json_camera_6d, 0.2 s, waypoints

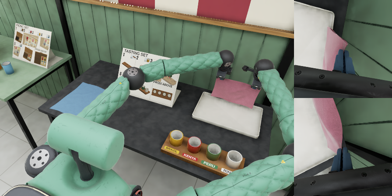R 629 -67 1295, 22 41 89, 42 -86 29, 2. L 460 -126 1364, 21 41 89, 42 -86 29, 2. Base. Camera 971, -1 -77 -64
{"right": {"position": [0.629, -0.067, 1.295], "rotation": [-0.879, -0.311, 0.362, 0.422, -0.859, 0.289], "gripper": 0.002}, "left": {"position": [0.460, -0.126, 1.364], "rotation": [-0.880, -0.314, 0.356, 0.423, -0.858, 0.289], "gripper": 0.002}, "base": [0.000, 0.000, 0.000]}

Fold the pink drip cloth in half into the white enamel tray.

{"right": {"position": [0.630, -0.066, 1.296], "rotation": [-0.879, -0.311, 0.361, 0.423, -0.859, 0.289], "gripper": 0.005}, "left": {"position": [0.461, -0.125, 1.364], "rotation": [-0.880, -0.313, 0.358, 0.424, -0.856, 0.294], "gripper": 0.002}, "base": [0.000, 0.000, 0.000]}
